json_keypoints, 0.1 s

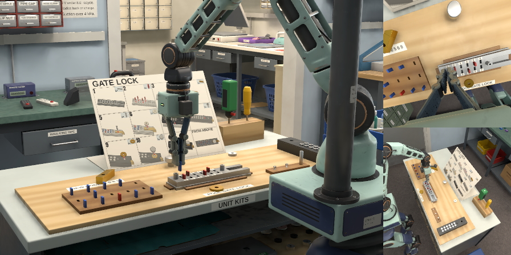R 435 211 966, -1 1 -100, 0 -100 -1, 4. Base. Camera -841 912 1395, 84 -49 -23, -50 -86 0
{"arm": {"points": [436.2, 209.5, 1086.5, 435.4, 222.5, 966.6, 435.4, 198.9, 966.3]}, "base": [0.0, 0.0, 0.000]}

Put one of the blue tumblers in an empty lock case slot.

{"arm": {"points": [436.4, 208.2, 1076.5, 435.8, 218.5, 956.5, 435.9, 198.5, 956.4]}, "base": [-0.1, 0.2, 0.000]}
